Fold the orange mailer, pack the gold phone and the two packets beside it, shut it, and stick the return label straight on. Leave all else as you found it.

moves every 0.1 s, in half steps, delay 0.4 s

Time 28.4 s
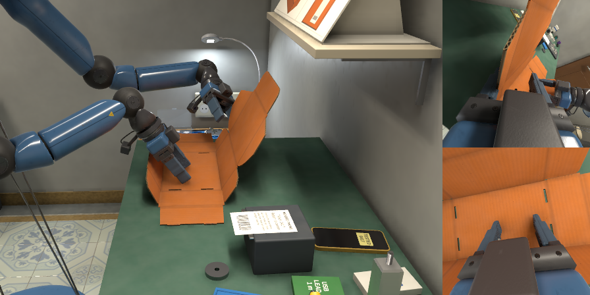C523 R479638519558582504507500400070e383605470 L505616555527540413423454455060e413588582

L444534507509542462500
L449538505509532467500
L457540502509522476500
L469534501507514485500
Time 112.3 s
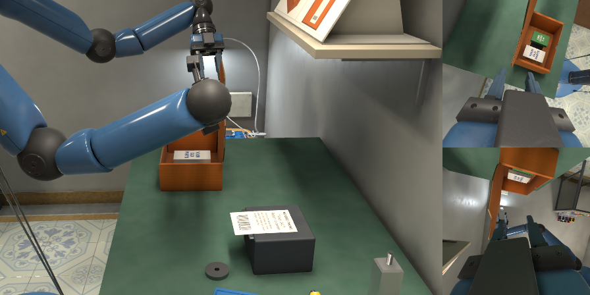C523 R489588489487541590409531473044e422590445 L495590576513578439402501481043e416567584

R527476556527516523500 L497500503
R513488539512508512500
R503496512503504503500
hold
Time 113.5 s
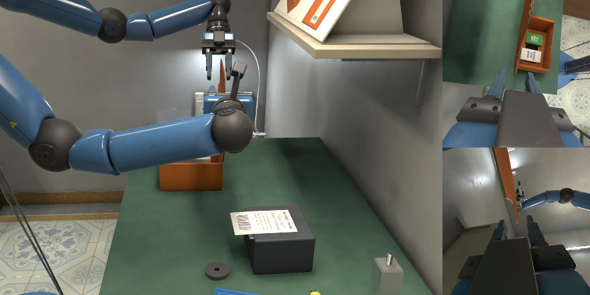C523 R503577499496500600400498496044e426587446 L499589572501579439400499496043e424555583

R497500536500500496500 L500540467500498500500
R498500543501500494500 L501550461
R498498539501500494500 L500544462500498500500
R498500523 L499526478
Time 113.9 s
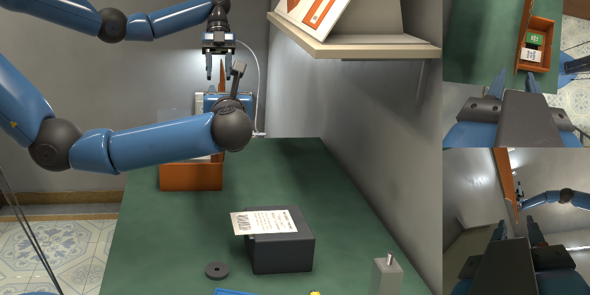C523 R503577499496500600400498496044e426587447 L499589573501579439400499496043e424555583

L499508493
hold
hold
hold
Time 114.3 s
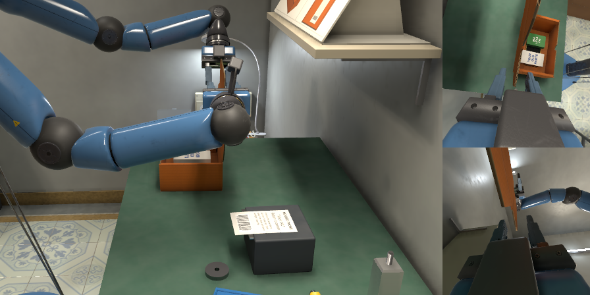C523 R502577508496500600400502496044e425588450 L499599565502579439400498495043e422561579

R500498500500500500460 L500500500500500500460
R500498500500500500460 L500498500500500500460
R500498500500500500460 L500498500500500500460
L500498500500500500463
R498500499
hold
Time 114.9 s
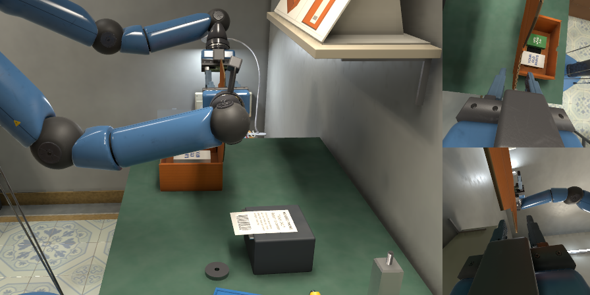C523 R502577509496500600400502496044e425588450 L499600564502579439400498494043e422562578

R500500500500500500470
hold
hold
hold
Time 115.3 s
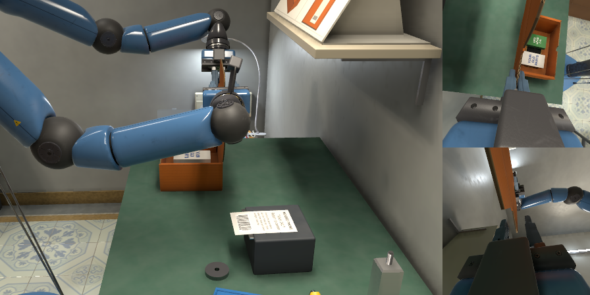C523 R502577508496500600400502496030e425588450 L499600564502579439400498495006e422561578

R497500501500500496500
R491500500501498474500
R482502501503498446500
R476506500503500422500
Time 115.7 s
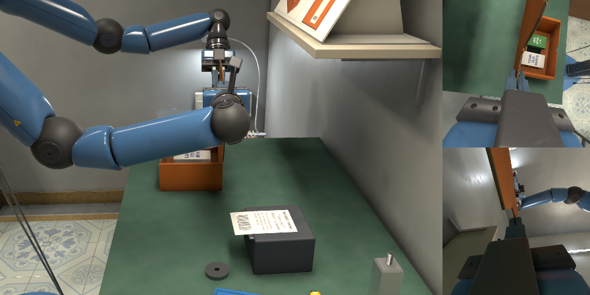C523 R502577508496500600400502496002e425588450 L499600564502579439400498494006e422561578

R472512498503500407500
R474518499504498401500
R478522499503498398500
R485526500503500398500
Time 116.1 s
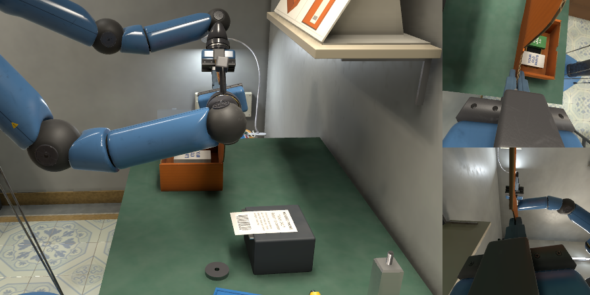C523 R500578508496500600405530496002e424589450 L500600564502579439400499495006e422561578

R489528499503500398500
R494528499503500402500
R497526501502500409500
R502522501502500419500
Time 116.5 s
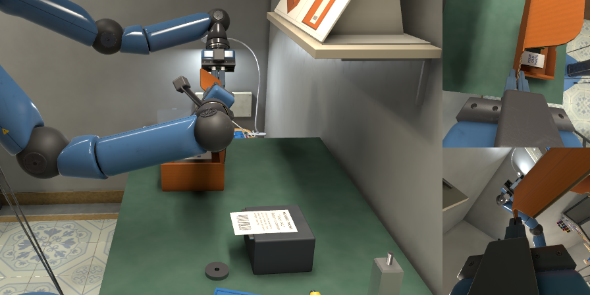C523 R494582508496500600451587498002e418593450 L500600564503579439400499495006e422562578

R504516502502500439500
R500498500499500497500 L498500499
R496480500497500558500
R497470501497500589500
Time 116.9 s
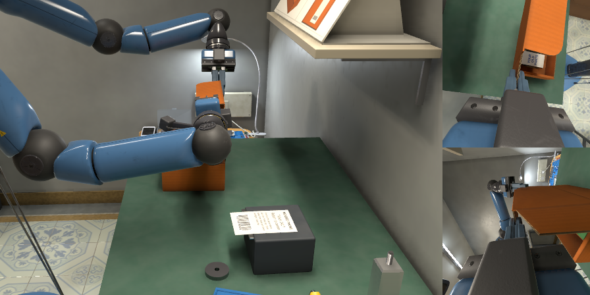C523 R493588508496500600519598501002e416594450 L500600564502579439400499495006e422562578

R502468501495500597500
R506470501496500595500
R508476502496500584500
R506486501498500552500
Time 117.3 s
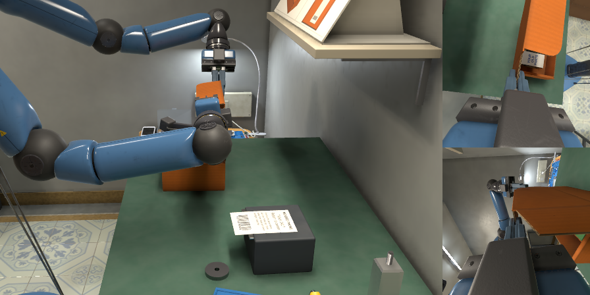C523 R493587508495500600505600500002e416594450 L500600564502579438400499494006e422561578

hold
R499498502501500503500
hold
R499498502500500500540
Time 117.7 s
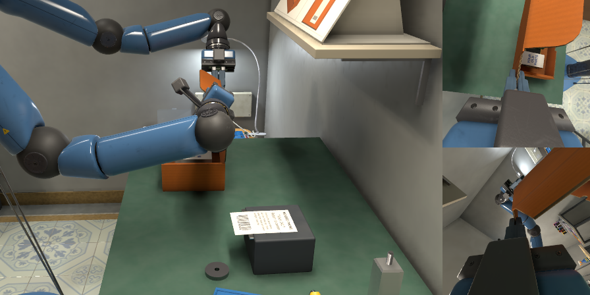C523 R495581508495500600443582497002e418593450 L500600564502579438400499494006e422561578

R498498499500500500540
R499500497500500500540
R499500497500500500540
R499500497500500500527
hold
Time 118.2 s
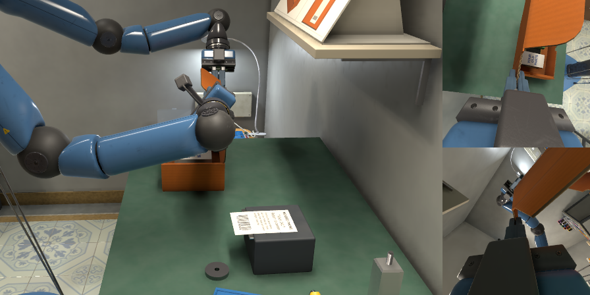C523 R495581508496500600440580497002e419593450 L500600564502579439400499494006e422561578

R501498498
R501498498
R500500491499500497500
R499500453498496490500
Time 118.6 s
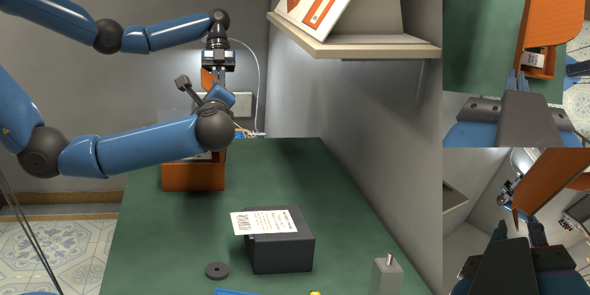C523 R495581508496500600440580497044e418593450 L500600564502579439400499494006e422561578

R501502417496490480500
R501506417490478454500
R497510435487468428500
R495512449484474415500
R494512455481484412500
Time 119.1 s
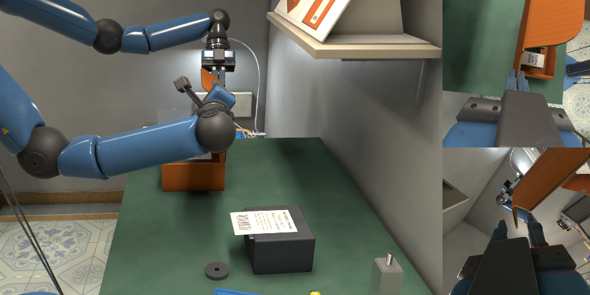C523 R495581503495501600442582496044e419592448 L499600564502579439400499494006e422561578

R495512463479488407500
R502512472478488404500
R509512489474480404500
R515512505468472406500
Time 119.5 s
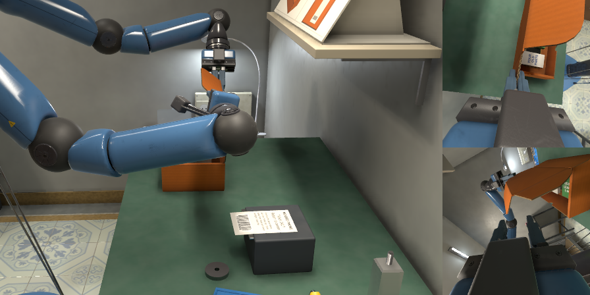C523 R495583487481516597489598481044e428585442 L500600564502579439400498494006e422561578

R522510519464464411500
R526512525462458416500
R526516530461450422500
R524524533462448434500
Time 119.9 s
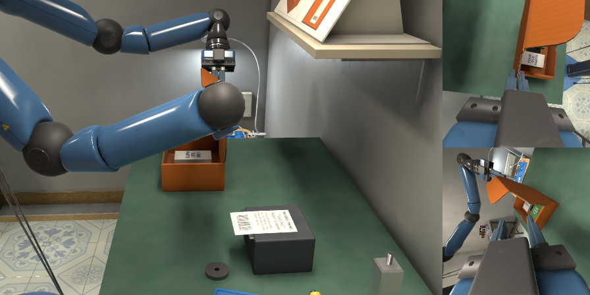C523 R495586481492544590558575468044e426587441 L499600564502579439400499494006e422562578

R518544548471458462500
R507564556483472490500
R501546536491486500500
R499514511
